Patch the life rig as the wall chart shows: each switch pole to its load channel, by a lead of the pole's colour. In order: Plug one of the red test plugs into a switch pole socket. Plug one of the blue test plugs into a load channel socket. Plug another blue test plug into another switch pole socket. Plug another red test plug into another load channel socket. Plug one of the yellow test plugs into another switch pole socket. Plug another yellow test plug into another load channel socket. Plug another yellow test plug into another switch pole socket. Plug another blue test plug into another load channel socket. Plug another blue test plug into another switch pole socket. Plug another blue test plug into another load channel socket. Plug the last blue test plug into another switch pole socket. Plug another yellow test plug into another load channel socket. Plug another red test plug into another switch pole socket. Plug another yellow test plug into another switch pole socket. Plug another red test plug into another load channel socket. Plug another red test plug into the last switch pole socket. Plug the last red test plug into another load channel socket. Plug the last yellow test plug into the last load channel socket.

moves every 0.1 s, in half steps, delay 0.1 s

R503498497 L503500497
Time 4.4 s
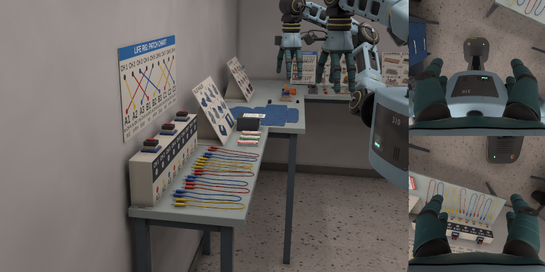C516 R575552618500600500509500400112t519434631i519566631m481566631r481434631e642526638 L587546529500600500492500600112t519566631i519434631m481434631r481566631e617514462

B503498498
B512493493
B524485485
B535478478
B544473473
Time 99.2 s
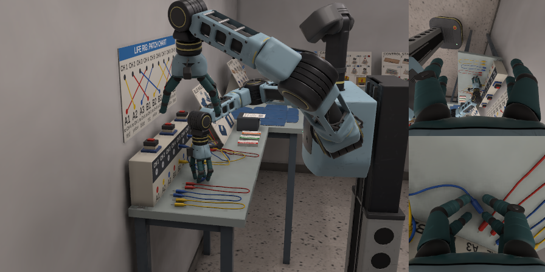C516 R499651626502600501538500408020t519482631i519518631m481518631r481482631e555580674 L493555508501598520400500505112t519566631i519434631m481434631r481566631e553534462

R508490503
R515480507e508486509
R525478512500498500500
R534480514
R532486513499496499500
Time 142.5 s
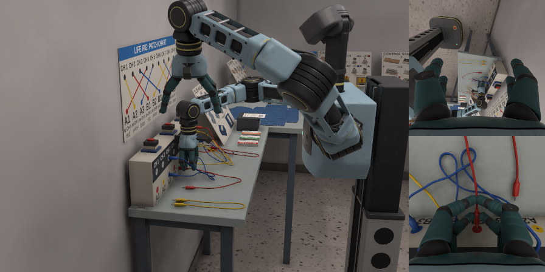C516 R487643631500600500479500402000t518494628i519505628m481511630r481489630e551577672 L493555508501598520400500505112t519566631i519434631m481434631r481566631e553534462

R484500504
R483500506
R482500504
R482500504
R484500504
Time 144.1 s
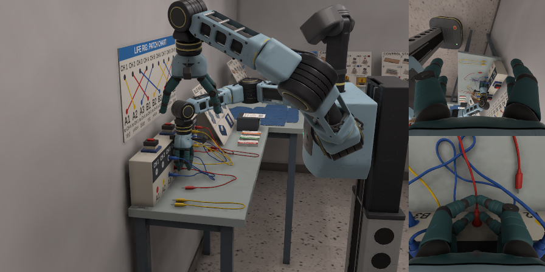C516 R483643632500600500479500402002t518490629i519508629m481513630r481487630e549578669 L493555507501598520400500505112t519566631i519434631m481434631r481566631e553534462

R503500500t500491502m500508501r500492501
Ri500505501m500504500r500496500
R504496499m500501500r500499500
R507480499
R511456497
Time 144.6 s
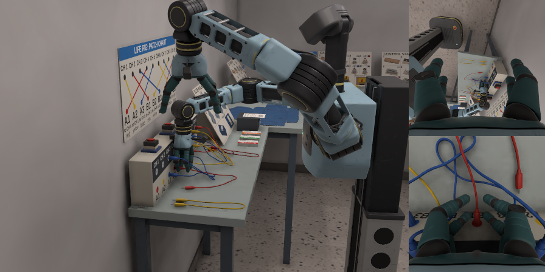C516 R483642631500600500479500402021t518481631i519518631m481519631r481481631e549577669 L493555508501598520400500505112t519566631i519434631m481434631r481566631e553534462

R511424497
R513402490t500501500e500460500
R510398456500498500500e489454483
R511410417499494499500
R511440380500490497500
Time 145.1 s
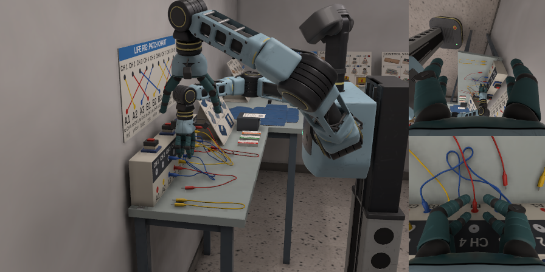C516 R485627628500600500479500402021t518482631i519518631m481519631r481481631e550572670 L493555508501598520400500505112t519566631i519434631m481434631r481566631e553534462

R510468359500488497500
R511488349500488497500
R514502346499488499500e447496409
R514522352499488499500
R513546364499490501500
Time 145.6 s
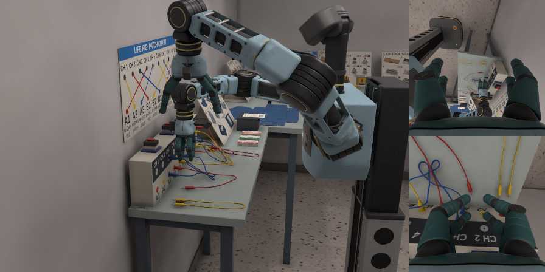C516 R487622596502600500488501401021t518482631i519518631m481519631r481481631e538568652 L493555507501598520400500505112t519566631i519434631m481434631r481566631e553534462

R509580401499492501500
R506604441
R504608476
R503596494e497542491
R504572501
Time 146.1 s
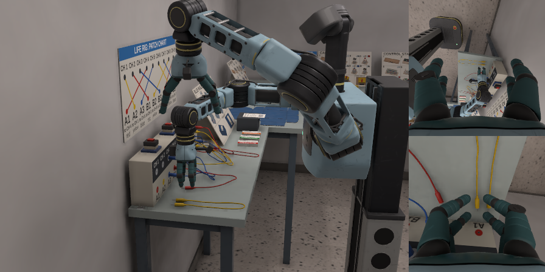C516 R487640582502600500491501400021t518482631i519518631m481519631r481481631e534577642 L493556507501598520400500505112t519566631i519434631m481434631r481566631e553534462

R503550503
R503528503
hold
hold
hold
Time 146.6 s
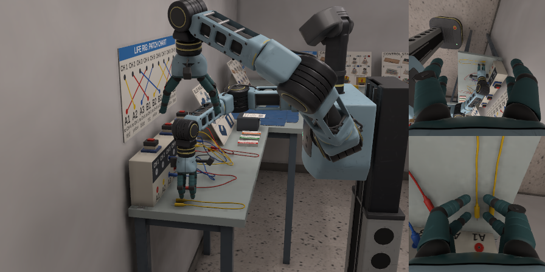C516 R488647582501600500491500400021t518482631i519518631m481519631r481481631e534579642 L493555507501598520400500505112t519566631i519434631m481434631r481566631e553535463

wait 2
R503510500e499498493 Le497490497
R504520501
R506530500
R504532501499500499500
R503522500
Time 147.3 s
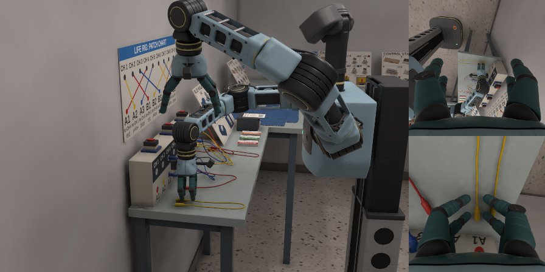C516 R488650582501600500491500400021t518482631i519518631m481519631r481481631e534581641 L493555507501598520400500505112t519566631i519434631m481434631r481566631e553534462

R503512503
hold
hold
hold
Rt500505500i500495500m500496500r500504500
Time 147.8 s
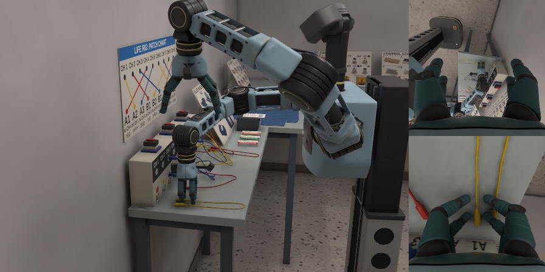C516 R488652582502600499491500400021t518482631i519518631m481519631r481481631e534581641 L493555507501598520400500505112t519566631i519434631m481434631r481566631e553534462

hold
Rt500505500i500495500m500496500
Rt500503500i500496500m500496500r500504500
Rm500496500
Rm500496500r500504500
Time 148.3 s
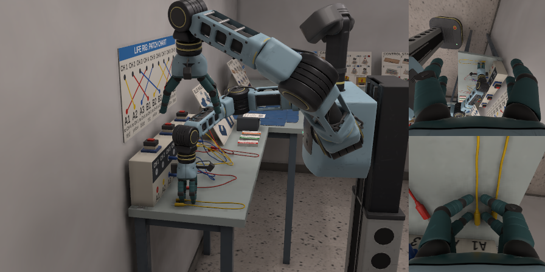C516 R488652582502600499491500400009t518488631i519512631m481515631r481485631e534581641 L493555507501598520400500505112t519566631i519434631m481434631r481566631e553534462

Rt500507497i500490496m500491497r500509497
Rt500513494i500481491m500482492r500518492
R501498501t500518490i500474484m500473485r500526485
R501488501t500517491i500475485m500472484r500528484
R501474501r500527484
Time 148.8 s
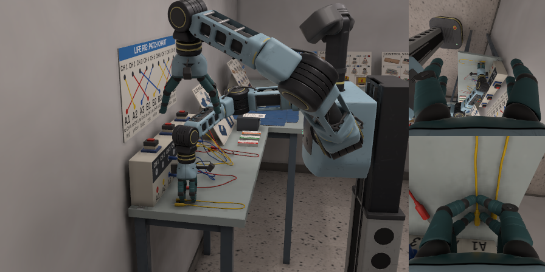C516 R488652582502600499491500400000t518494629i519505628m481511630r481489630e534581641 L493556507501598520400500505112t519566631i519434631m481434631r481566631e553534462

R503460500i500477485
R501452510501502501500
R500448525501506501500
R494454545501512501500
R490470564501516501500
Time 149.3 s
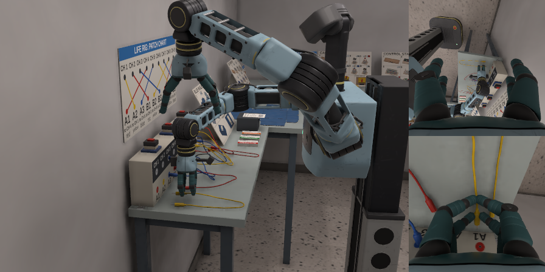C516 R488644584501600500490500401000t518494629i519505629m481511630r481489630e535577644 L493555507501598520400500505112t519566631i519434631m481434631r481566631e553534462

R487488569501518501500e515488541
R484502561501516501500
R484506544
R483504525500506500500
R486502511
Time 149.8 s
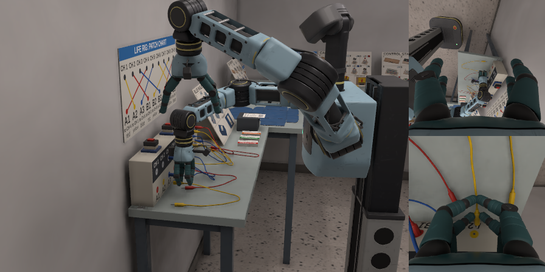C516 R484642595500600500479500402000t518494629i519505629m481511630r481489630e537576650 L493555508501598520400500505112t519566631i519434631m481434631r481566631e553534462

R491500506
hold
hold
hold
R494500503
R487500504499500501500
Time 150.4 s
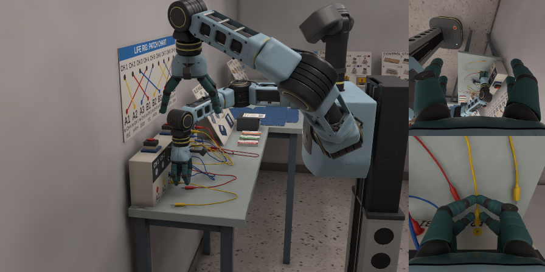C516 R482643596501600500479500402000t518494629i519505629m481511630r481489630e537576649 L493555507501598520400500505112t519566631i519434631m481434631r481566631e553534462

R483500506
R483500506
R483498506
R484498504
R484500504
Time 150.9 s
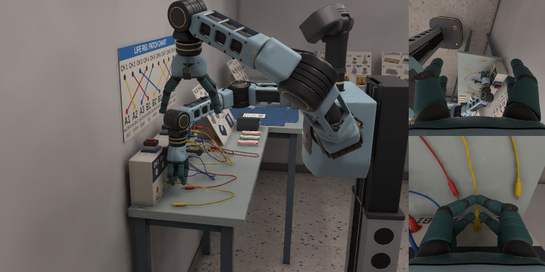C516 R479643597501600500479500402000t518494629i519505628m481511630r481489630e536577648 L493555507501598520400500505112t519566631i519434631m481434631r481566631e553534462

R483500506
R482500507
R483500506
R484500507
R484502507
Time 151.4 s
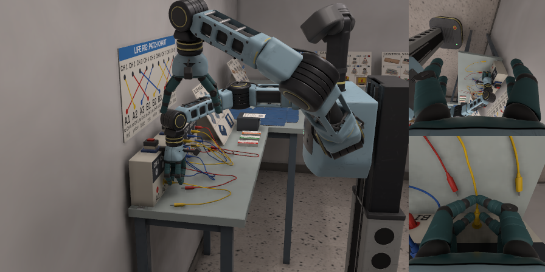C516 R477643597501600499479500402000t518494629i519505628m481511630r481489630e535578645 L494555507501598520400500505112t519566631i519434631m481434631r481566631e553534462

hold
hold
hold
hold
hold
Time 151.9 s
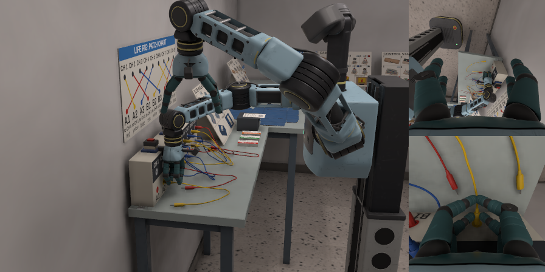C516 R476643598501600499479500402000t518494629i519505628m481511630r481489630e535578645 L494555507501598520400500505112t519566631i519434631m481434631r481566631e553534462

R497500503t500514493i500479487m500475486r500524486
R501498501t500504498i500492495m500487494r500513494
Rt500492501i500508501m500502500r500498500
Rt500488502i500513502m500507501r500493501
Rt500488502i500514503m500508501r500492501
Rt500494501i500509502r500493501
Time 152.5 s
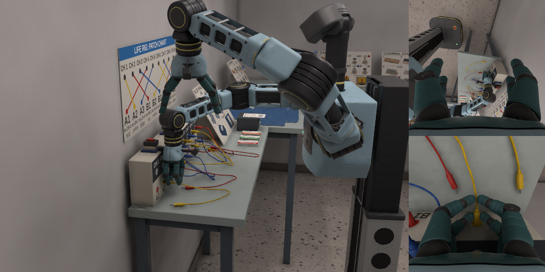C516 R475643598500600500479500402012t518485630i519513630m481515630r481485630e535578645 L493556507501598520400500505112t519566631i519434631m481434631r481566631e553534462

Ri500504501m500503501r500497501
R507496501i500501500m500500501r500500501
R508480500m500499500r500501500
R514460500
R523434506500494500500e507464518
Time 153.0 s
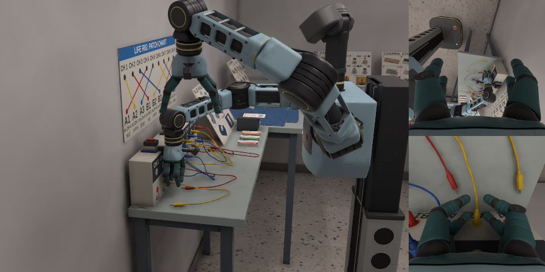C516 R476641598500600500479500402021t518482631i519519631m481519631r481481631e535576646 L493555507501598520400500505112t519566631i519434631m481434631r481566631e553534462

R537420517500486500500
R565436540499470499500
R590468563500456497500
R587520563500458497500
R569560550500466497500
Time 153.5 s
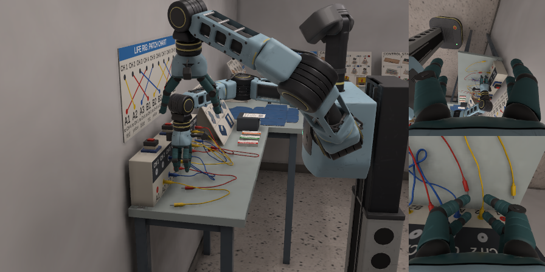C516 R487630604500600500496500400021t518482631i519519631m481518631r481482631e543571660 L493555507501598521400500505112t519566631i519434631m481434631r481566631e553534462

R539584529
R520584511
R507566504e499520499
R503546500e494516491
R503524500e497506494
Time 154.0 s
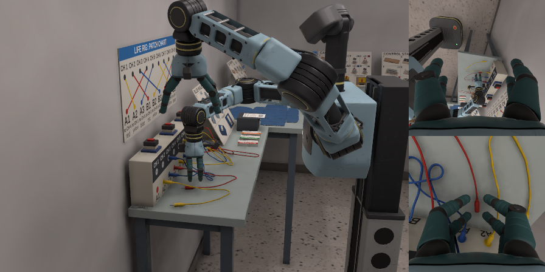C516 R493645609501600500507500400021t518482631i519519631m481518631r481482631e545577664 L493556507501598520400500505112t519566631i519434631m481434631r481566631e553534462

Le496496501
hold
hold
R501498501
hold
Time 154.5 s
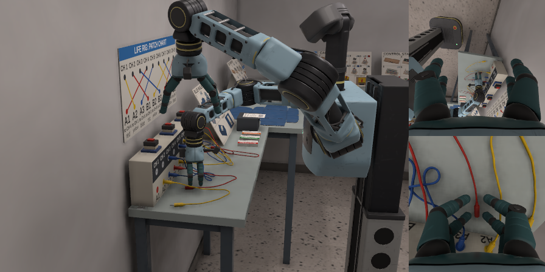C516 R493647609501600500507500400021t518482631i519519631m481518631r481482631e545578664 L493555507501598520400500505112t519566631i519434631m481434631r481566631e553534462

R504506501
R504516501501500499500
R504526501e493508490
R501532501e494506491
R501528501
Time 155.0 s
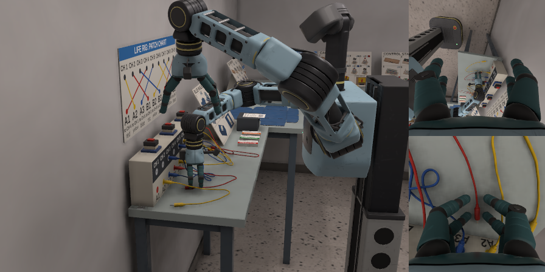C516 R494651609502600500507500400021t518482631i519519631m481518631r481482631e544579663 L493555507501598520400500505112t519566631i519434631m481434631r481566631e553534462

hold
hold
Rm500501500
hold
Rt500504500i500496500m500496500r500504500
hold
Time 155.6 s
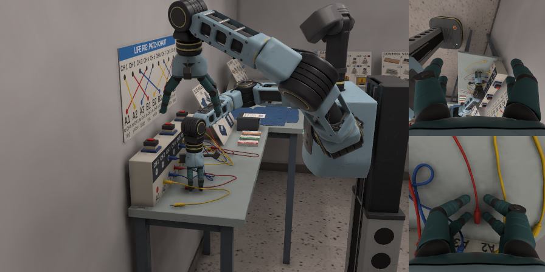C516 R493652609501600500507500400020t518482631i519518631m481518631r481482631e544579663 L493555507501598520400500505112t519566631i519434631m481434631r481566631e553534462

Rt500504500i500496500
Rt500504500i500495500m500496500r500504500
Rm500496500r500504500
hold
Rt500504499i500493498m500493498r500507498
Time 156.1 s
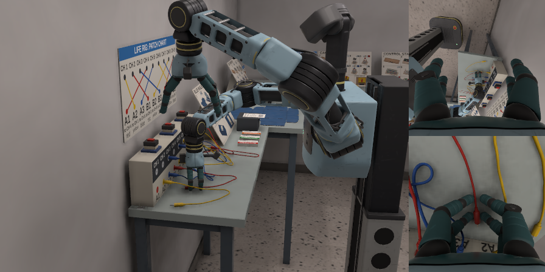C516 R493652609501600500507500400008t518488631i519512631m481513631r481486631e544579663 L493555507501598520400500505112t519566631i519434631m481434631r481566631e553534462

Rt500510496i500484493m500485494r500516494
R501498501t500514494i500480490m500479490r500522490
R501490501t500518490i500475484m500471483r500529483
R501474501r500529483
R501456499500502500500m500471483
